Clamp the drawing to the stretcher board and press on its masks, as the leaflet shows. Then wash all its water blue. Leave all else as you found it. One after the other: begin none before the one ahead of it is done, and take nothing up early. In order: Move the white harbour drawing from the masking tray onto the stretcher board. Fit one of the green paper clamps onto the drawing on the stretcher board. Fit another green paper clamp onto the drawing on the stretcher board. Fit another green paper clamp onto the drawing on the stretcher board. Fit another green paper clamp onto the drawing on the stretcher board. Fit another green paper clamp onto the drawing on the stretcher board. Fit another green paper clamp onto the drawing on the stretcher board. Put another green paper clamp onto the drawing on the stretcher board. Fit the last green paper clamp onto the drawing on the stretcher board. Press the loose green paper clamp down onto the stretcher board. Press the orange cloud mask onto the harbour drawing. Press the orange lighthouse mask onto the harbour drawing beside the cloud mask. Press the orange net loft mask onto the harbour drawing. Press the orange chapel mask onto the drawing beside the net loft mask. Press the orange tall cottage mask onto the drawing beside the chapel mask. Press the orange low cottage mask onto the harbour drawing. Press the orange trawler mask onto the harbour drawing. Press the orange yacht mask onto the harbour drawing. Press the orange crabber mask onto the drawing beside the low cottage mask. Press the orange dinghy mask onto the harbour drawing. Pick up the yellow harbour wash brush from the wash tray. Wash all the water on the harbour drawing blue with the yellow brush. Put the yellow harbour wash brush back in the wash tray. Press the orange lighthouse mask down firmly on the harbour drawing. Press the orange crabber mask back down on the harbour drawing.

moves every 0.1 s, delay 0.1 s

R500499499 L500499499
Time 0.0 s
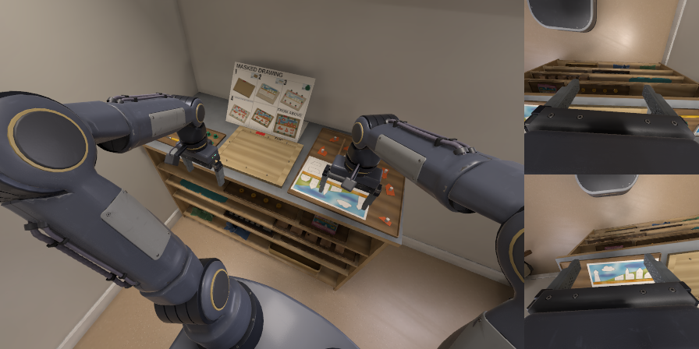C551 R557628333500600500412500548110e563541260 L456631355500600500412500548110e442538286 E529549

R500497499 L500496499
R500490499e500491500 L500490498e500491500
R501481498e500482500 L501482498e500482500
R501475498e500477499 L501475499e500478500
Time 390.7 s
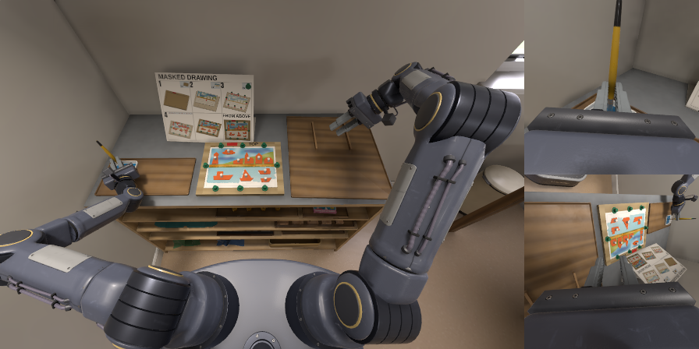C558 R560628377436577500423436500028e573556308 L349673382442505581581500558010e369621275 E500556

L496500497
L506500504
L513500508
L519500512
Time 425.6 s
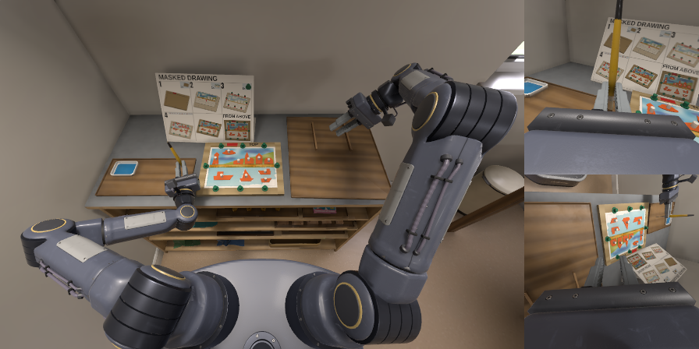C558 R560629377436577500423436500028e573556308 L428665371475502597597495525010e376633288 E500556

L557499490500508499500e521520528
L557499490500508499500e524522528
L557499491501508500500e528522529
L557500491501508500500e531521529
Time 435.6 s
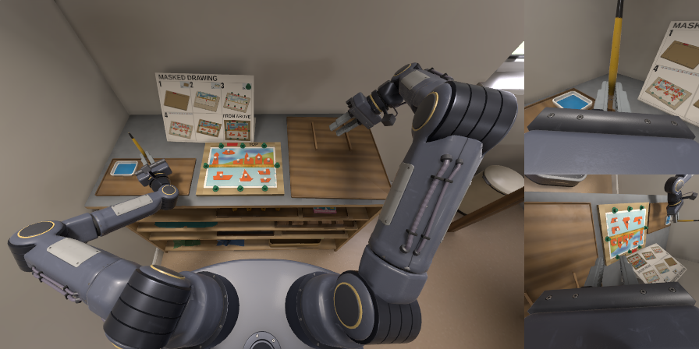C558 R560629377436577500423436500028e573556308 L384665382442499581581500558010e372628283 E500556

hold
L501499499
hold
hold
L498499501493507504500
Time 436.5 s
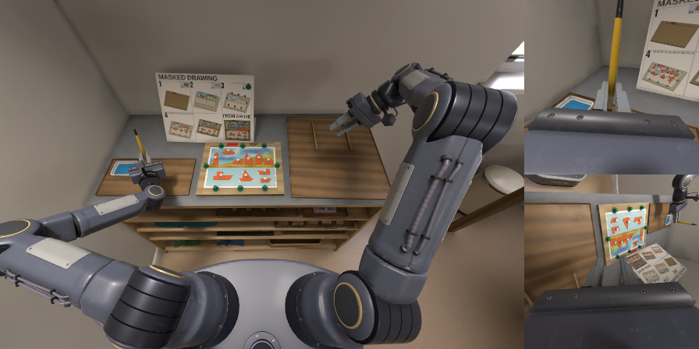C558 R560629377436577500423436500028e573556308 L383665383459512591590521538010e370616279 E500556

L496505497476523512500
L497507496476523512500
L498508495476523512500
L497509493476523511500
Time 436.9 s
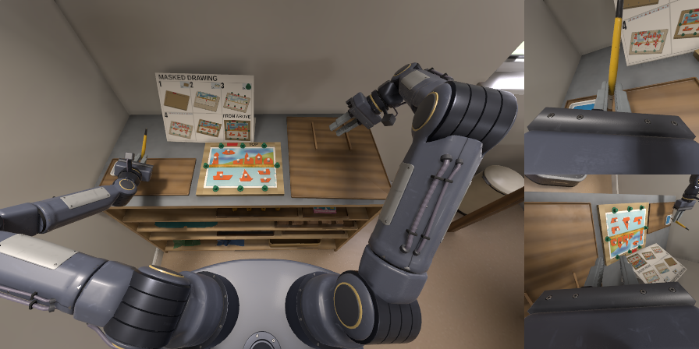C558 R560629377436577500423436500028e573556308 L381668382486539591590543495010e371593274 E500556

L497509491476523512500
L497510488476523512500
L496510487476523512500
L495510485475523512500
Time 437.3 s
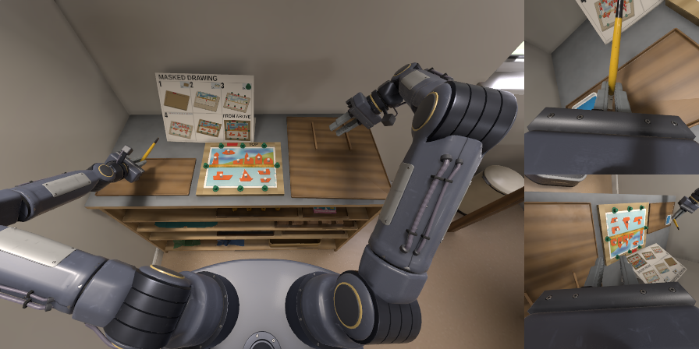C558 R560629377436577500423436500028e573556308 L379673378506571570569548445010e376582276 E500556

L495511483476523512500e506499516
L494511481476523512500e506502518
L492511480476522512500e507504522
L492509479476522512500
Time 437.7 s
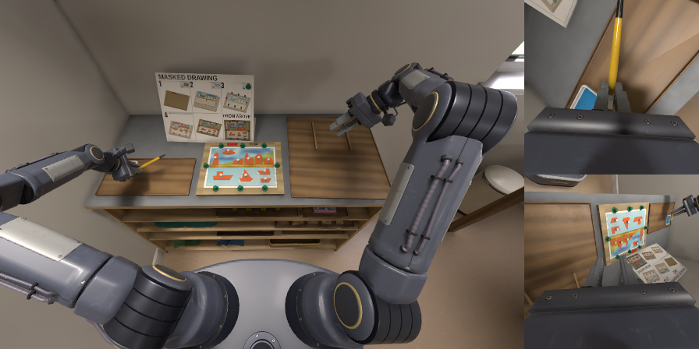C558 R560629377436577500423436500028e573556308 L376678371510592538537532413010e379582282 E500556

L490509478476523512500
L490511479477522511500
L491515481480519510500
L495521487488511506500
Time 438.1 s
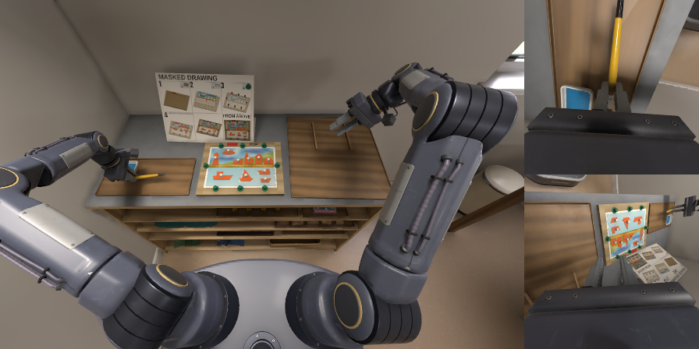C558 R560629377436577500423436500028e573556308 L372683362501600504504504400010e383585293 E500556

L498525494
L500521498
L500513499500500501514
hold
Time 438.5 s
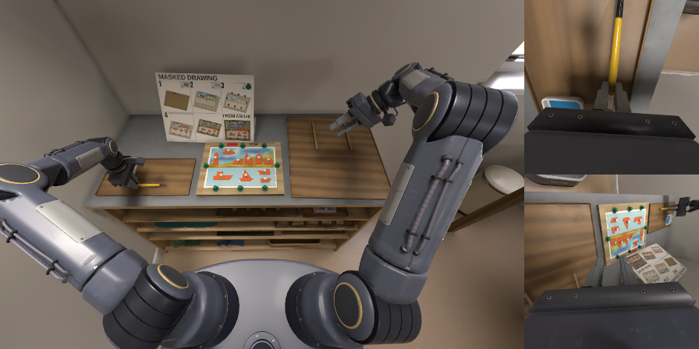C558 R560629377436577500423436500028e573556308 L371691361499600500500500400010e383589296 E500556

L501500500
L501499500
hold
hold
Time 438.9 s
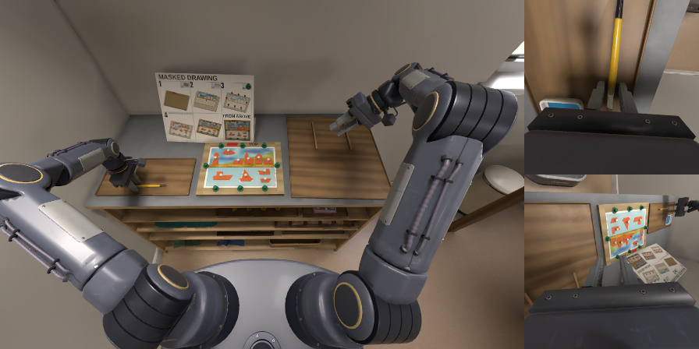C558 R560629377436577500423436500028e573556308 L371692361498600500500500400024e383590297 E500556

L501499499
hold
hold
hold
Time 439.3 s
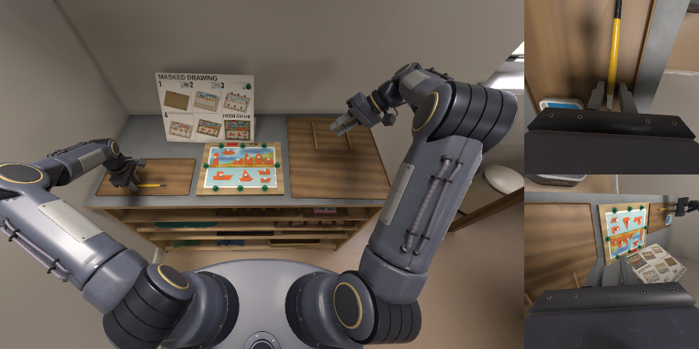C558 R560629377436577500423436500028e573556308 L371692361498600500500500400024e383590296 E500556

L500486499
L501473499e500488493
L502462500
L505462500500500499496
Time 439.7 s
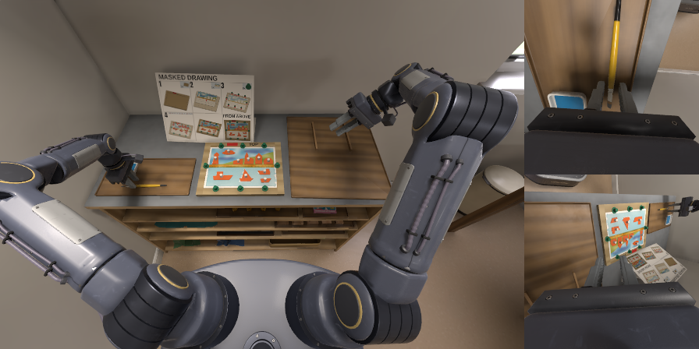C558 R560629377436577500423436500028e573556308 L371683361498600500500500400024e383585294 E500556

L519469507500501499500
L535482514
L545493518500502500500
L548499519500502500500e514501519
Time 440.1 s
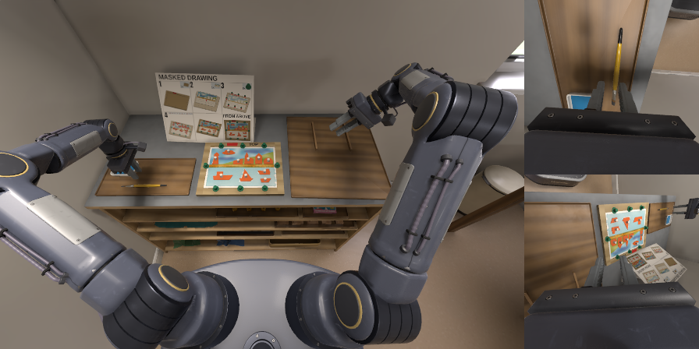C558 R560629377436577500423436500028e573556308 L381675365499600500499500400020e387580295 E500556

L548502519500502500500e514504521
L548502519500502500500e516505523
L549502520500502500500
L549502520500502499500
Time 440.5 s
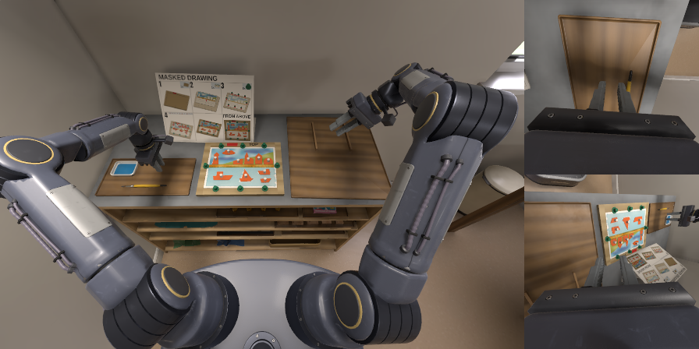C558 R560629377436577500423436500028e573556308 L402675374499600500496500400020e393580304 E500556

L548502520501502499500
L548502519501502500500
L549502520500502500500e524512524
L550502520500502500500e525514524
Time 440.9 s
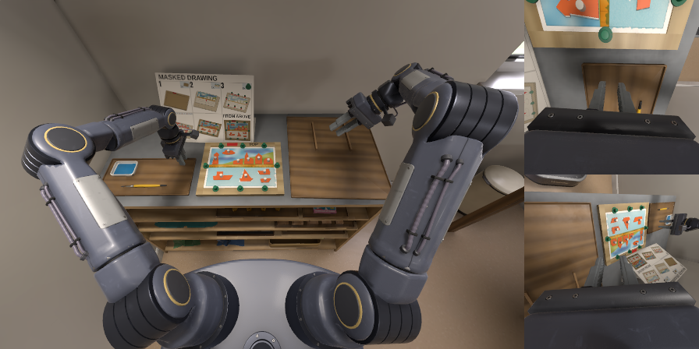C558 R560629377436577500423436500028e573556308 L425677384500600500493500400020e405584316 E500556

L548502519500502500500
L547501519501502500500
L541502516501502499500
L531501512
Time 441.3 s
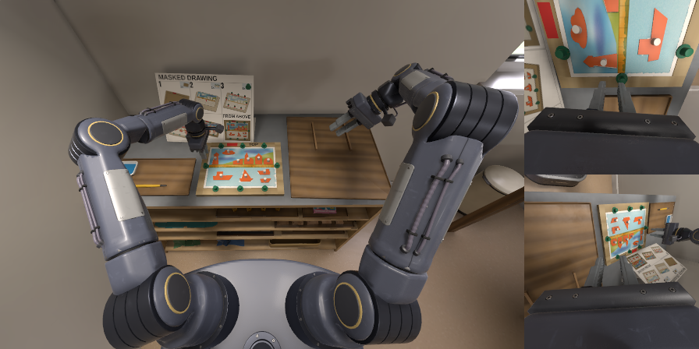C558 R560629376436577500423436500028e572556308 L444678392500600500490500401020e417588325 E500556

L517500506500501500500
L506499502
hold
hold
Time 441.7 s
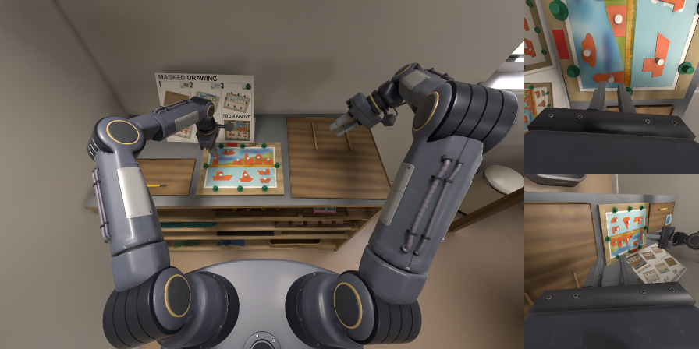C558 R560629376436577500423436500028e572556308 L449678394500600500489500401020e420590327 E500556

hold
hold
L499499499
L498499499
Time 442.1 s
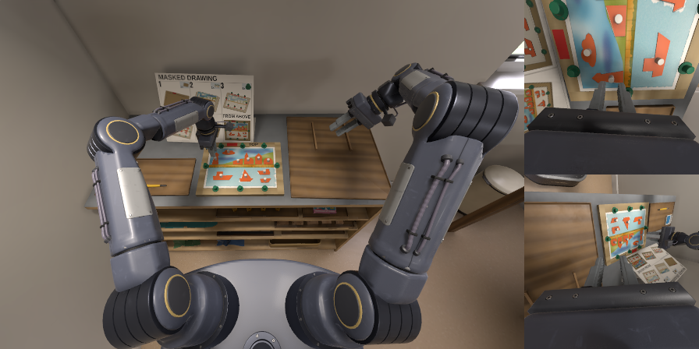C558 R560629376436577500423436500028e572556308 L449678394500600500489500401020e420590327 E500556

hold
hold
hold
L500512499
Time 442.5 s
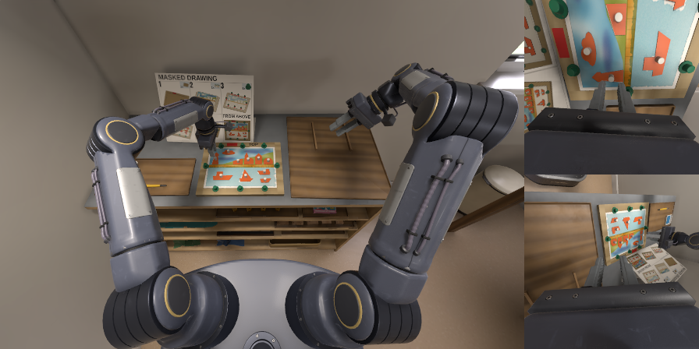C558 R560629376436577500423436500028e572556308 L448678394500600500489500401020e420590327 E500556

L500524499
L500526499e500519505
L500519499
L500511499
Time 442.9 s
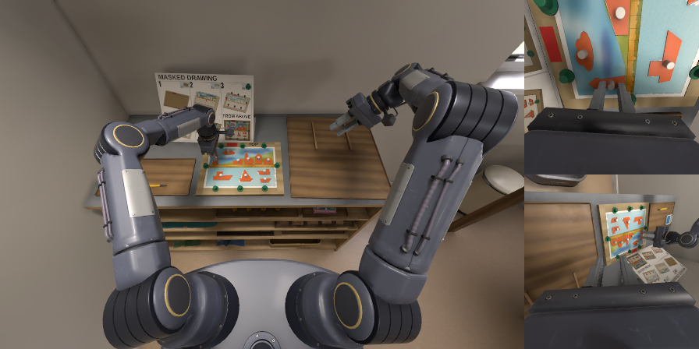C558 R560629376436577500423436500028e572556307 L449687394500600500489500401020e420594328 E500556

L499505498
L499502499
hold
hold
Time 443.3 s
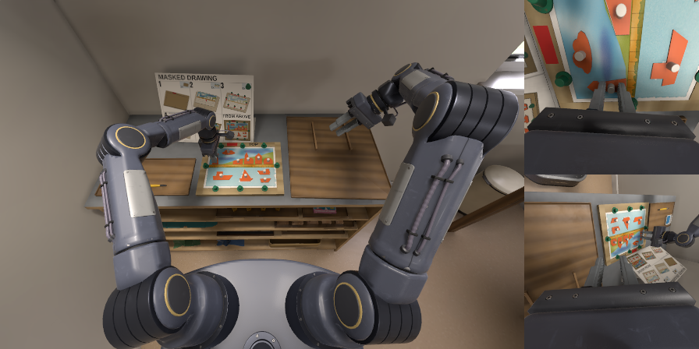C558 R560629376436577500423436500028e572556308 L448689394500600500489500401020e420596329 E500556

hold
hold
hold
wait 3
L500500499
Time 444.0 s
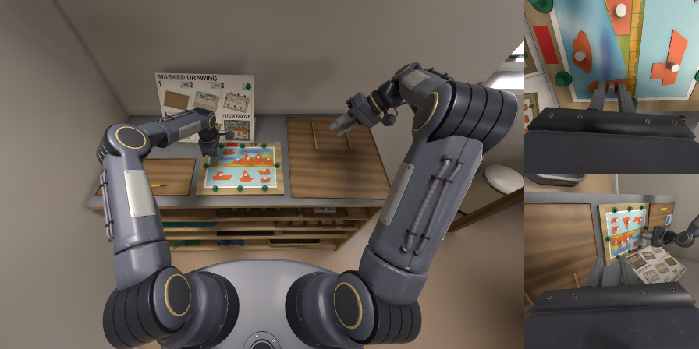C558 R560629377436577500423436500028e572556308 L448689394500600500489500401020e420596329 E500556

L500499499
hold
L500498499
L500499499
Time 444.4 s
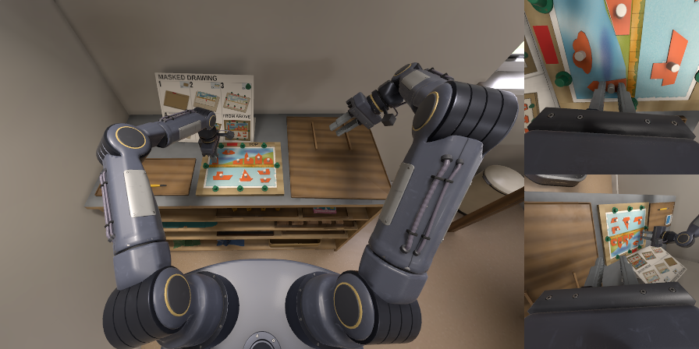C558 R560629376436577500423436500028e572556308 L448689394500600500489500401020e420596329 E500556

L500501499
L500502499
L499502499
hold
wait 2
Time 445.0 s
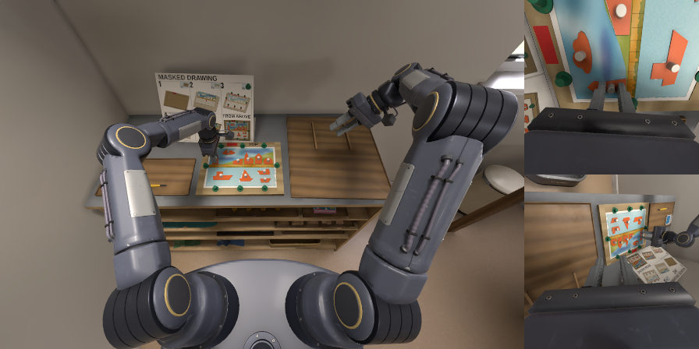C558 R560629377436577500423436500028e572556308 L448689394500600500489500401020e420596329 E500556

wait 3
L499501499
L499500499
hold
L499498499
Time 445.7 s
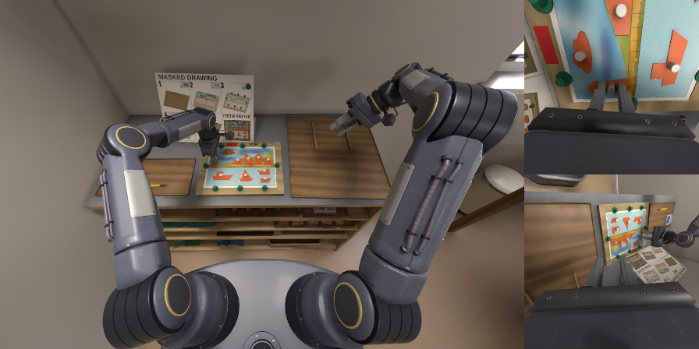C558 R560629377436577500423436500028e572556308 L448689394500600500489500401020e420596329 E500556

L499495500
L500486500
L500476499500500500508
L498467495500503500500
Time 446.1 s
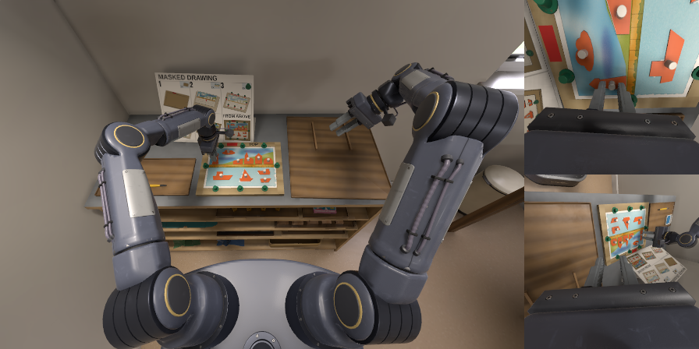C558 R560629376436577500423436500028e572556307 L448685394500600500489500401020e420595328 E500556

L495463489500507500500
L489464477500515500500e480473480
L483466466500524500500e471472473
L479467460500528500500
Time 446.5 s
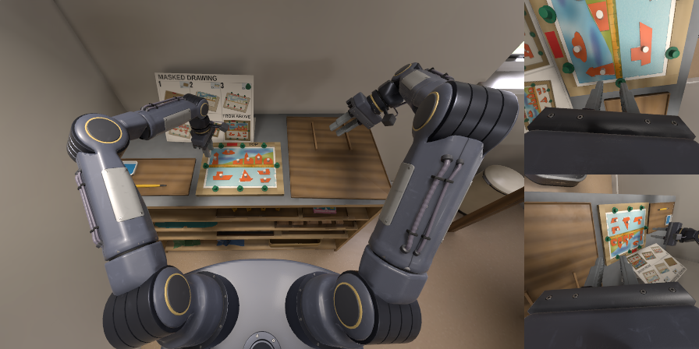C558 R560629376436576499424436500028e572556307 L445671387500600500473500404028e416584323 E500556

L479468460500529500500
L479468460499529500500
L479468460499529500500
L478468459499529500500
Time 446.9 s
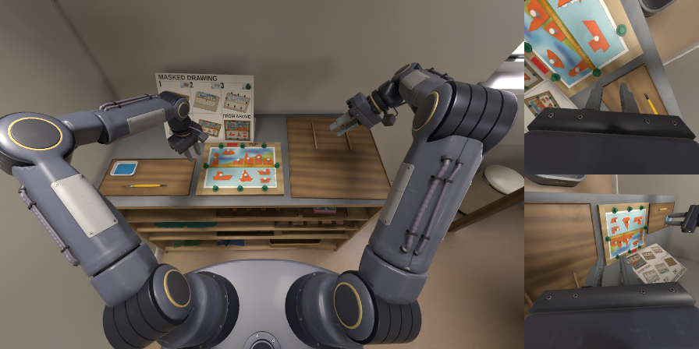C558 R560629377436576499424436500028e573556308 L436657371500600501435500424028e404571307 E500556

L479468459499529500500e484478457
L479468458499529500500e487479455
L479469460499529500500
L479467459499529500500
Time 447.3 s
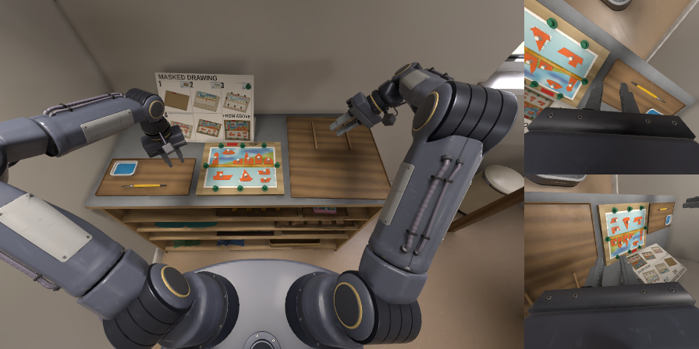C558 R560629377436576499424436500028e573556308 L427643354500600501410500457028e398559288 E500556

L480468460499528500500
L483473466500524500500
L486479473500520500500
L492488485499511499500
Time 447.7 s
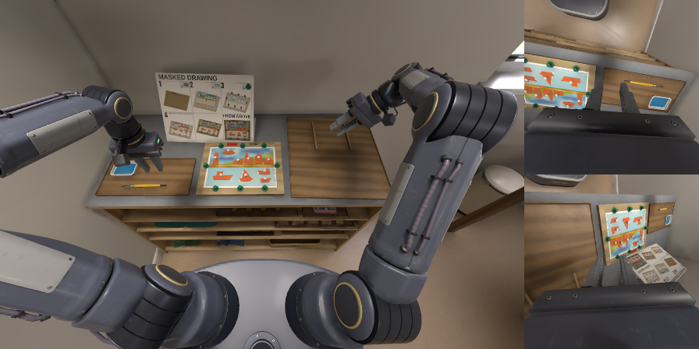C558 R560629377436576500424436500028e573556308 L419630338499600501400500497028e403546265 E500556

L497495494
hold
hold
R491507498501499497492
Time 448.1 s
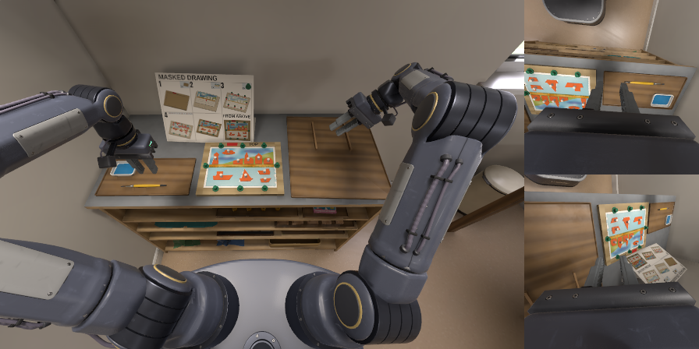C558 R560629377436577500423436500028e573556308 L418629337500600500400500500028e403546263 E500556

R481516498501498493500
R471524499501497490500
R466529499502496488500
R464532499502496487500
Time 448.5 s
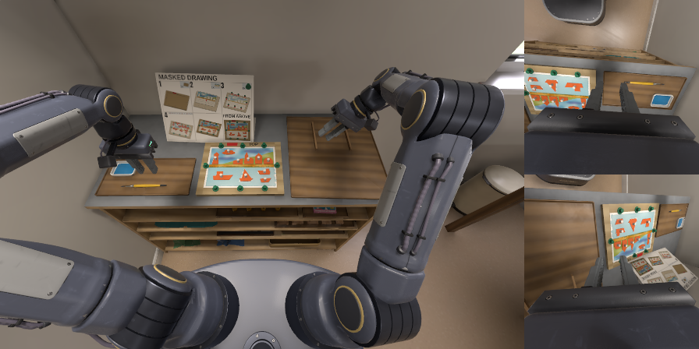C558 R549639377446584498416446495020e565554309 L418629337500600500400500500028e403546263 E500556

R464532499502496487500
R464531499502496487500
R463532499502496486500
R465531499502497487500e458508508
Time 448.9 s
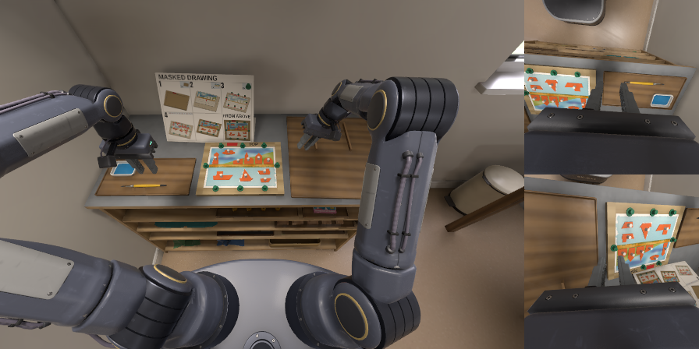C558 R535651377462592498408462489020e555555311 L418629337500600500400500500028e403546263 E500556

R464531498502496487500e456512507
R464531499502496487500e455515506
R463531499502496487500
R465529499502496487500
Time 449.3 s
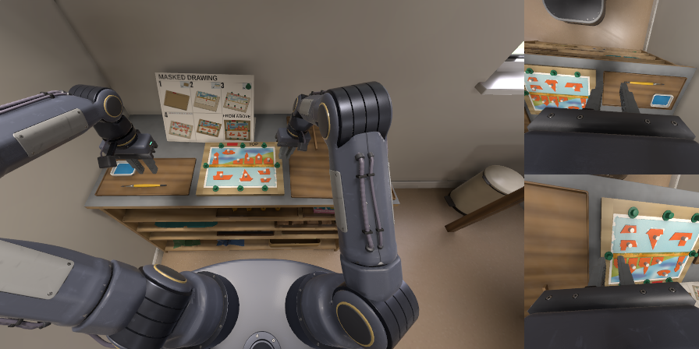C558 R518667377483599498403483483020e532562315 L418629337500600500400500500028e403546263 E500556

R466529499502496488500
R471525499502497490500
R478519500501498492500
R488509500501499495500
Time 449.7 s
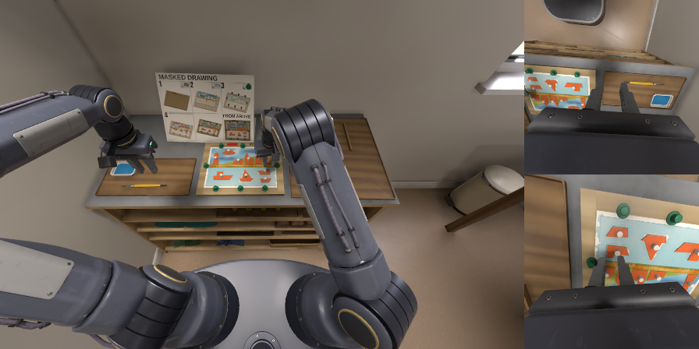C558 R505677377499600500402499478020e516571315 L418630337500600500400500500028e404546263 E500556

R496503499
hold
hold
hold
